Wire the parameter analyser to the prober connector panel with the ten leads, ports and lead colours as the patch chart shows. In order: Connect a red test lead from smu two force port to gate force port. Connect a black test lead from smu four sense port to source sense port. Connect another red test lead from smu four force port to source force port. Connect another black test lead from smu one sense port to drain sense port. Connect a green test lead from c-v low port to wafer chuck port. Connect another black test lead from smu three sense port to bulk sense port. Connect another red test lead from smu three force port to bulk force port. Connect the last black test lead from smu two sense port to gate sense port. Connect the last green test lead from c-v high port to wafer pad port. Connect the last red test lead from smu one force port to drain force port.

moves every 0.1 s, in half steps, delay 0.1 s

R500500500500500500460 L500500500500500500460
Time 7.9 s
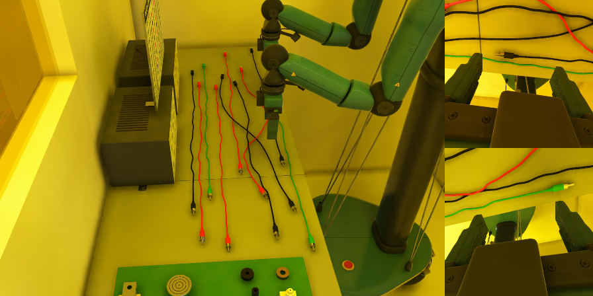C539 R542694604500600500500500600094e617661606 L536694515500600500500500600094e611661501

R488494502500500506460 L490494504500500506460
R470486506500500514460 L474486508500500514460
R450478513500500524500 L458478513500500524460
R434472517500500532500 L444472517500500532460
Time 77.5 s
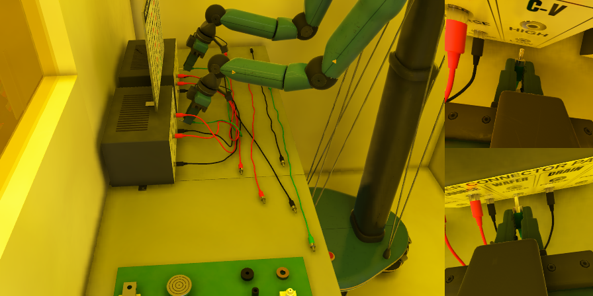C539 R464696615450587497494500600013e573657618 L468712551450587497494500600012e571652525

R482500499 L482500499
R480498499 L480500499
R476498499 L470496496
R468500498 L460496496
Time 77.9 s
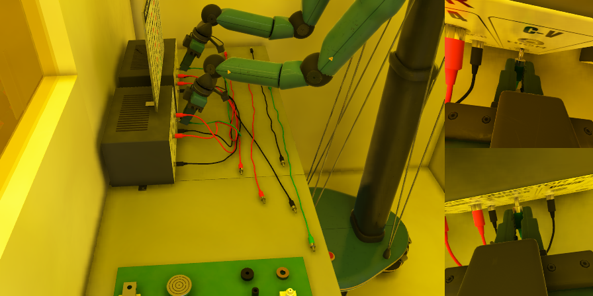C539 R461696615451587497494500600013e569655618 L466713551452588497494500600012e568650526

R464500498 L452496496
R468500498 L452496496
R474502499
R488502499 L470492498
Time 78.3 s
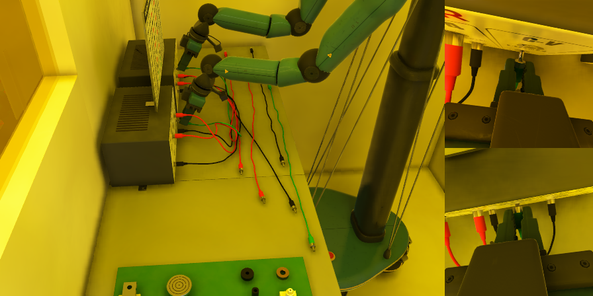C539 R459696615452588497494500600013e565654618 L465713551454589497494500600013e564648526

R504502500 L482490499
R506500500 L484488499
hold
R504500500
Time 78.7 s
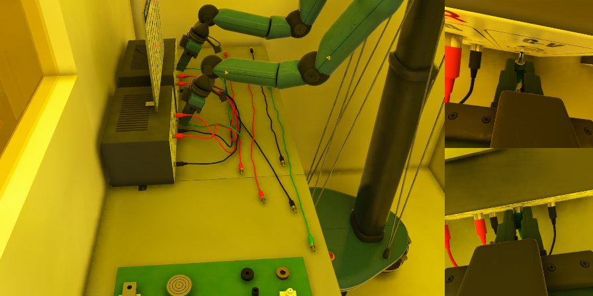C539 R458696615450587497494500600013e567655618 L465714551453588497494500600013e566650526

hold
R502500500500498500512 L482488497
R500500500
R500500500500500498500
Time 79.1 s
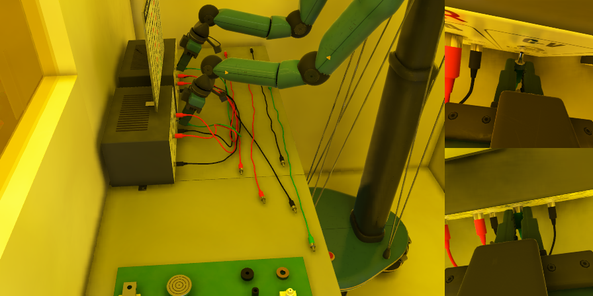C539 R458696615450586497494500600013e567655618 L465714551453588497494500600013e566650526

R498500500
hold
hold
hold
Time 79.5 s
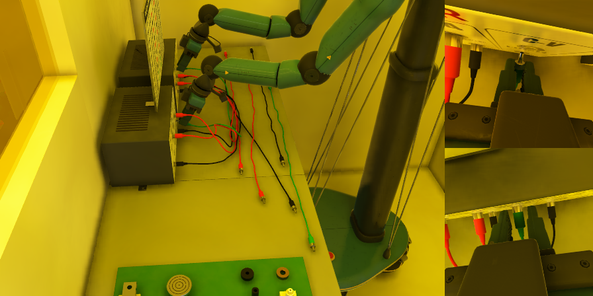C539 R458696615450587497493500600025e567655618 L465714551453588497494500600013e566650526

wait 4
R498502498
hold
hold
hold
L496494500
L506498500
